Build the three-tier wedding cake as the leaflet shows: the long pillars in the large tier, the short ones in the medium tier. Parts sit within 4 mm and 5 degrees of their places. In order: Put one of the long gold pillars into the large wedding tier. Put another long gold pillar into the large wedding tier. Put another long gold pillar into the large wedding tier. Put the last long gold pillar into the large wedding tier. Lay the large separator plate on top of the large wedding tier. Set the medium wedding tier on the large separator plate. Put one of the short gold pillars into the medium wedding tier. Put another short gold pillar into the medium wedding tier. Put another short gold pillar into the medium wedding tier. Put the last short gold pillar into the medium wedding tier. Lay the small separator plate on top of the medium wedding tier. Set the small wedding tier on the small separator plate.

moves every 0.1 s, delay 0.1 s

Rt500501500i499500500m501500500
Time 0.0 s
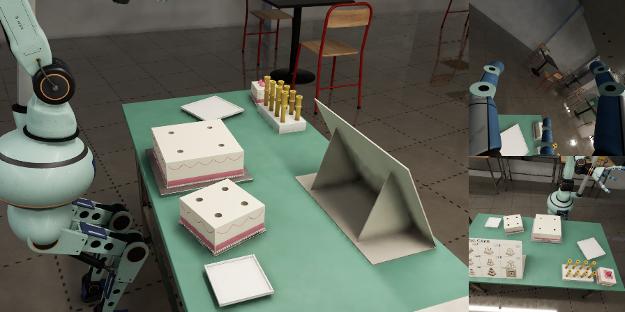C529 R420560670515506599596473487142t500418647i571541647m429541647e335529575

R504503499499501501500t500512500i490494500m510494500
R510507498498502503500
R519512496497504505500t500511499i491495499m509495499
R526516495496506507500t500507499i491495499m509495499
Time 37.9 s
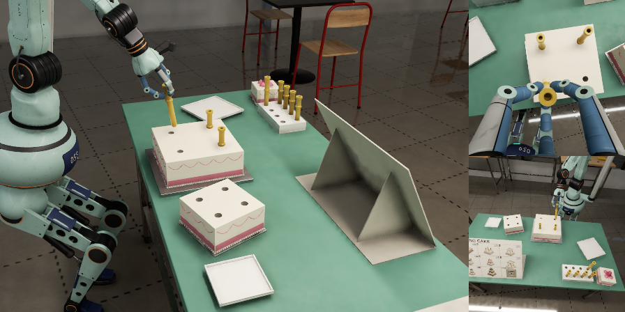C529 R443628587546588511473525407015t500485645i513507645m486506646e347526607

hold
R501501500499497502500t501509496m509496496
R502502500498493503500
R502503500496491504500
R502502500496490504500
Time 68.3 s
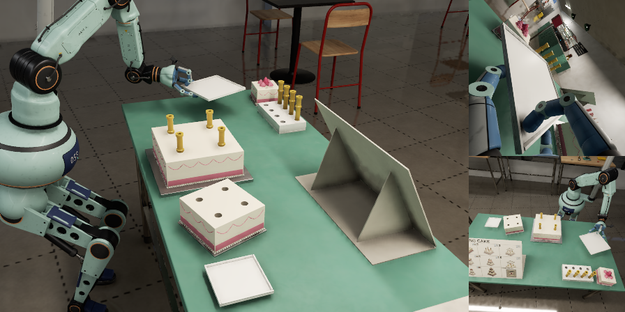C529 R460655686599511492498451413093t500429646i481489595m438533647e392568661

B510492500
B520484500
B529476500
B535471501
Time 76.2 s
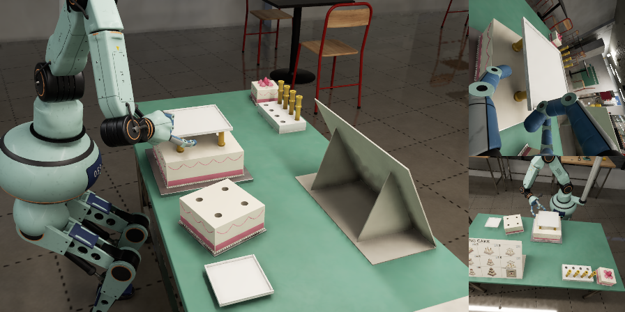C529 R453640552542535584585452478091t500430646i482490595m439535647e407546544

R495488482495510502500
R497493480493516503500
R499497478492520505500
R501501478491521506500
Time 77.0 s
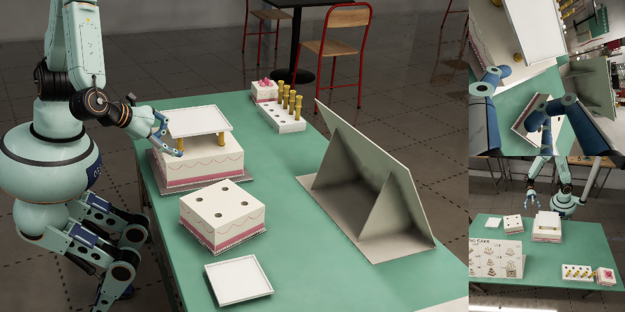C529 R455639531573558537567453443091t500430646i482490595m439535647e394535557

R513508479491522505500
R515508481491523504500
R517508484491523504500
R520508486491523505500
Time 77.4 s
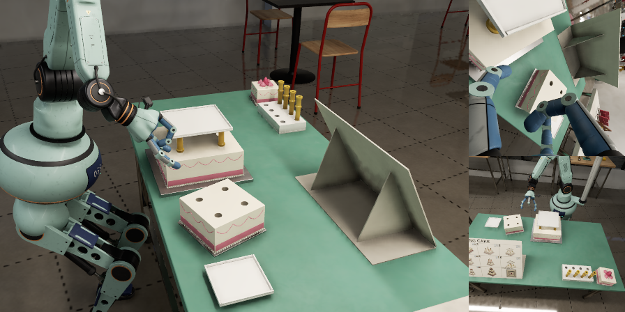C529 R461643523576565508551449431091t500430646i482490595m439535647e393532565

R522507488492522506500
R522507490493522507500
R521507492494521508500
R515506495496515507500
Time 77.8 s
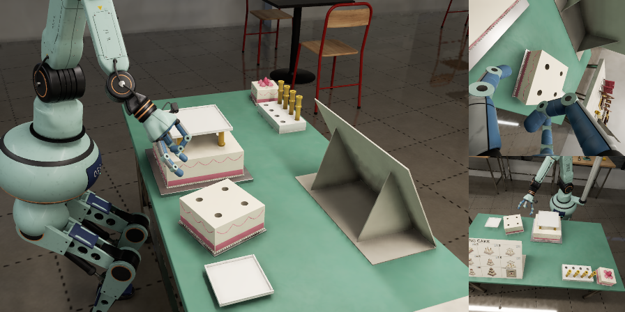C529 R470646517565572476531446422091t500430646i482490595m439535647e395532570

R509504497499509505500
R505502498500505502500
hold
hold
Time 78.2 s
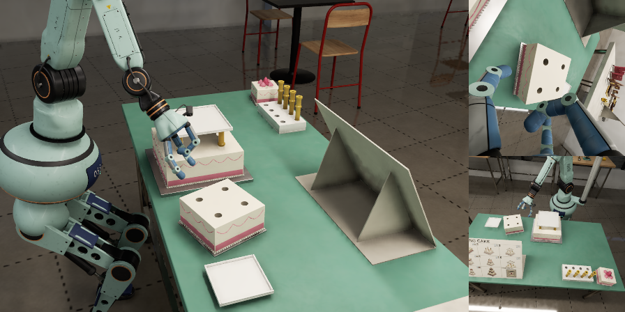C529 R472647516561574472528447420091t500430646i482490595m439535647e396532571

hold
R501500499499501500500
R504500491499504502500
R507501481498509505500
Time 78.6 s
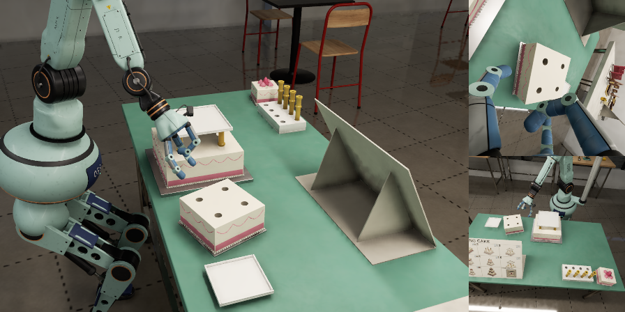C529 R473647513558575468525446420091t500430646i482490595m439535647e397533571

R510502473499514508500
R511503476502517510500
R512505484505518511500
R510505495508515511500
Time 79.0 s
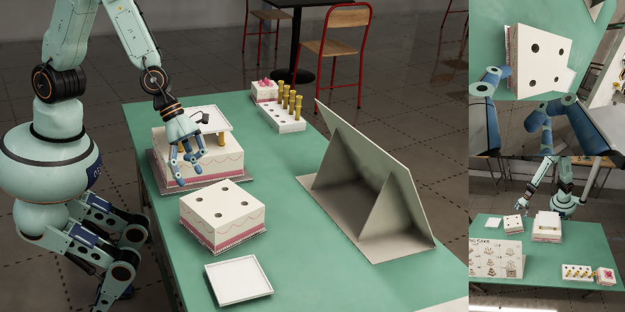C529 R477650505538584461513453413091t500430646i482490595m439535647e403536567

R509504504509511509500
R506503506506507505500
R503502504
hold
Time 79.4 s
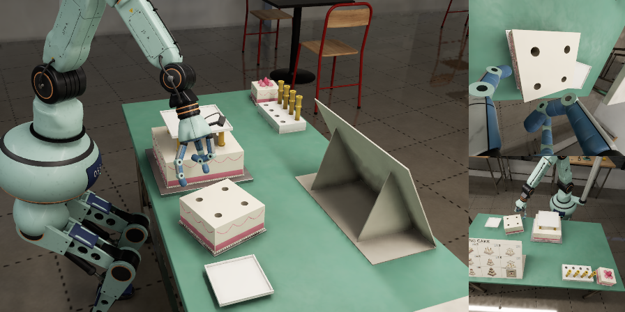C529 R479651507529589464508461408091t500430646i482490595m439535647e407538566

hold
R504501493504504504500t500501501i507504518m502499500
R510502486509508507500t500493500i550528553m492505500
R516506480514510510500t500488500i580546551m489506500
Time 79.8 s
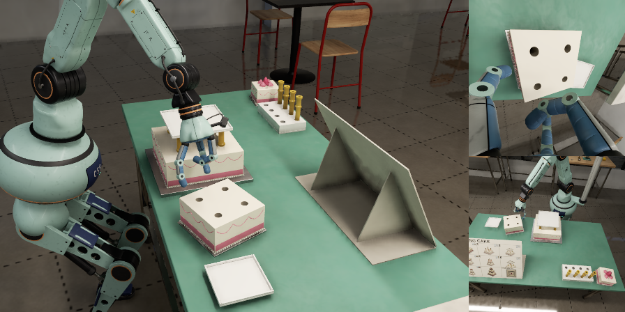C529 R480651504522592468504467406087t500429647i489494616m439535647e411541563

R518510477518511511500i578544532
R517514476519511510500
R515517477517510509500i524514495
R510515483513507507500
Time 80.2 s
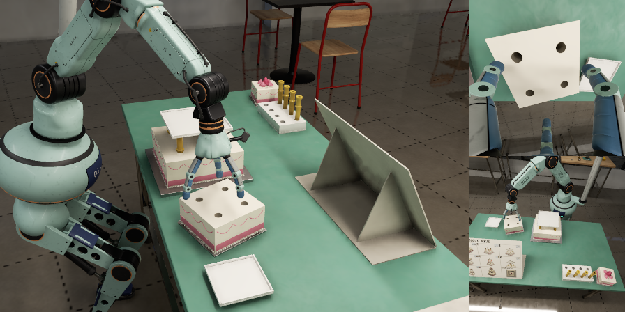C529 R487658494503600494491495401142t500418647i568539648m429541647e424556548

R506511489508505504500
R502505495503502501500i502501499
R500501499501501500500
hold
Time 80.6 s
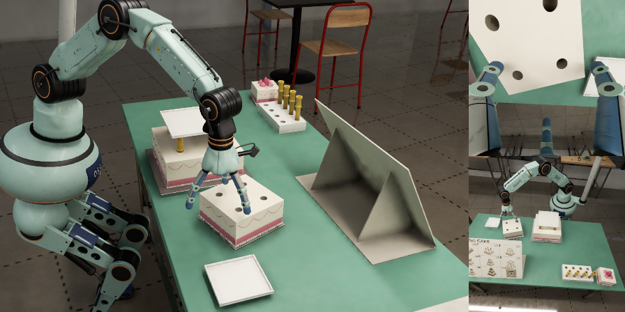C529 R488660493500600500488500401142t500418647i571541647m429541647e427563543

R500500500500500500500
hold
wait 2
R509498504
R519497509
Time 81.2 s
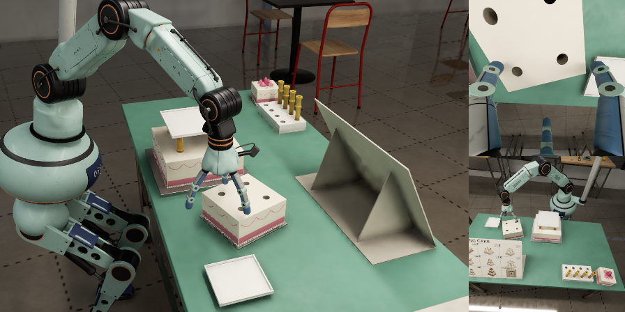C529 R489660493500600500488500401142t500418647i571541647m429541647e428563543

R527498514500499500500
R529500516
R523502513
R514503508
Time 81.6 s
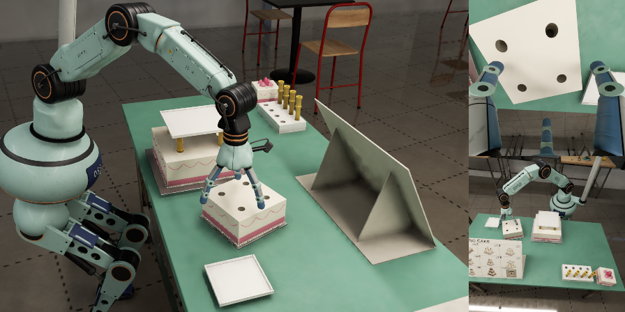C529 R500659499500600500489500401142t500418647i571541647m429541647e433569545

R506502504
hold
hold
hold
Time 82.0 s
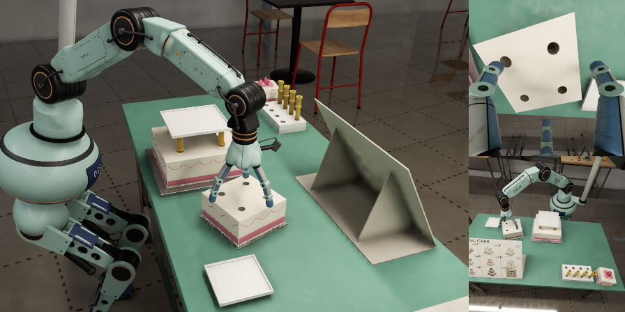C529 R502660500500600500489500401142t500418647i571541647m429541647e434570545

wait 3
R500508500
R500515500501500500500
R500517500
R500515499
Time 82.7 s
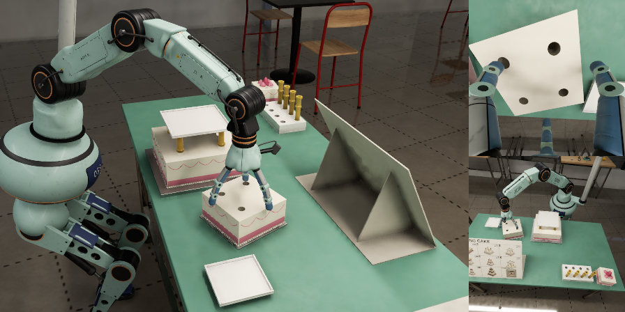C529 R502664500500600501489501401142t500418647i571541647m429541647e435572544

R500512500
R500509500
R500505500
hold
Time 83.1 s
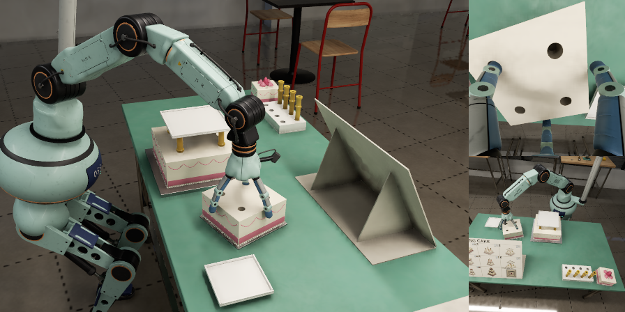C529 R502669500500600501489501401142t500418646i571541647m429541647e435573544

hold
R500500501i496498500m505498500
R500500502
R500500502i496498500m504498500
R500500502i497498500m503498500
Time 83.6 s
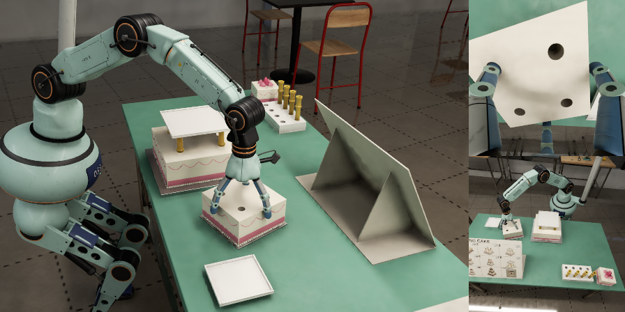C529 R502669500500600501488501401142t500419647i567539647m433539647e435573544

Ri497498500m504498500
Ri497498500
Ri501500500m503498500
Rt500510503i487492503m512493503
Rt500522505i472484504m527484503
Rt500532504i459476501m540477500
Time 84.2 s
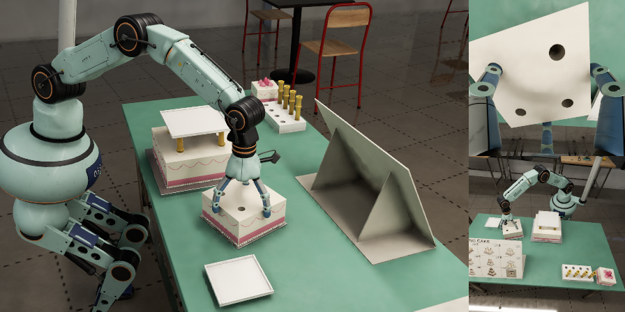C529 R502669501500600501488501401134t500422648i565537647m437536647e435573544

R500499501t500529504
R500493501i461476500m540476499
R499484500500499500500t500526503
R499469502499495500500i460477500
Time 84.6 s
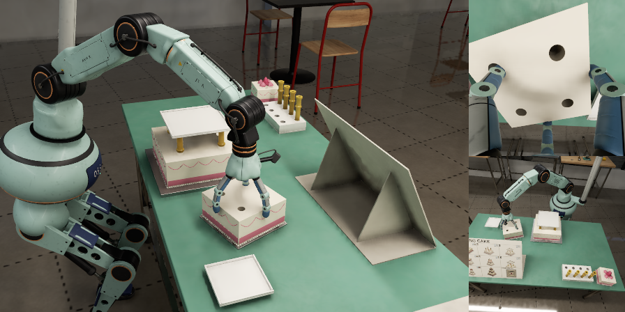C529 R502668501500600501488501401131t500425649i563537647m439537647e435572545

R498458504500491500500
R496447508501487500500
R493445511501484500500
R491444515501483499500
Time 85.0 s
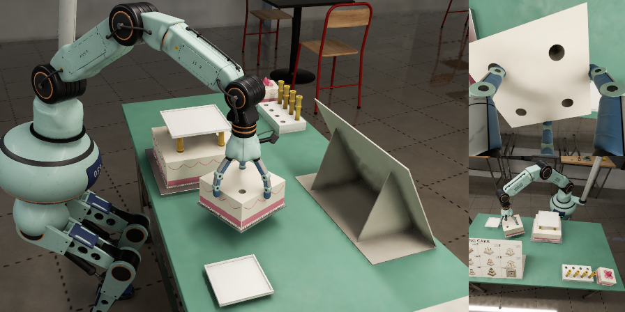C529 R501651503500600500504500400131t500425648i563537648m438537647e430562549

R490447519501483500500
R489451523501483500500
R487456526501483500500
R485460531501483500500
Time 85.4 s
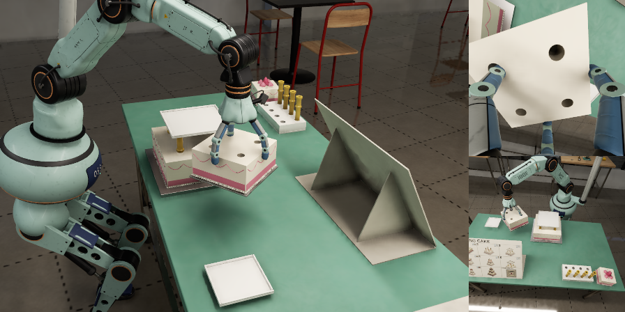C529 R497630512501600500530499405131t500425648i563537648m438537647e422550557

R484465535501483501500
R483472540501482501500
R482479542501483500500i460478500
R481485544501483500500
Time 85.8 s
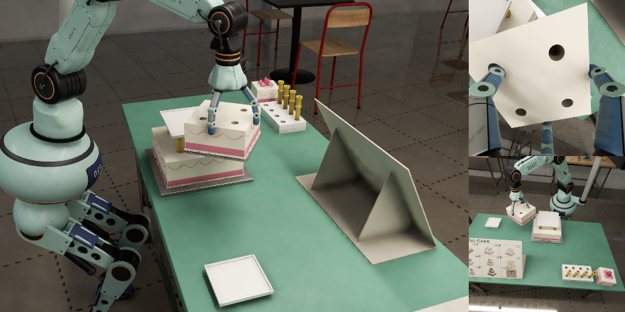C529 R489617530501600499556499417131t500425648i563537648m438537647e411540567

R479489548501483501500
R480494549501484501500
R480498549502484501500
R480501547502485501500
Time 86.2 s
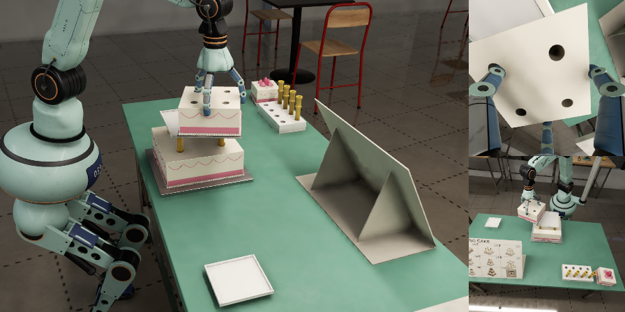C529 R481616548501600499573498432131t500425648i563537648m438537647e399533577

R480503547501485501500
R481504545501486501500i460479500m540476499
R483504541501487501500
R487502531501490501500
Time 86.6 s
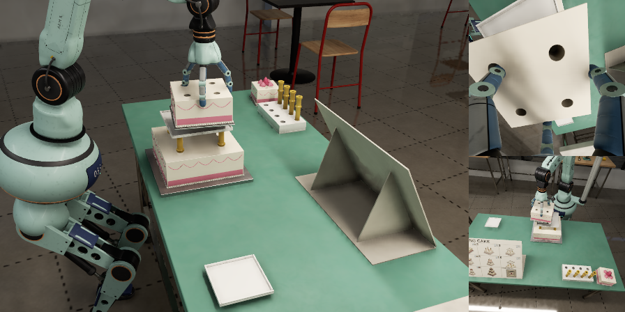C529 R473619568501600499586499449131t500425648i562537648m438537647e390530581

R492500519501494501500
R496499509
R499497502501499501500
hold
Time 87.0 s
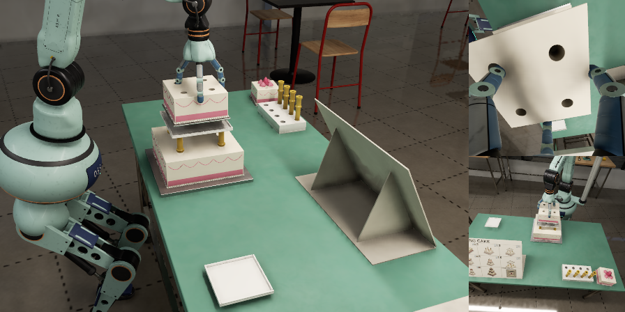C529 R470620575501600499590499456131t500425648i562537648m438537647e388529582

R499496500501500501500
hold
hold
R500497500501500501500
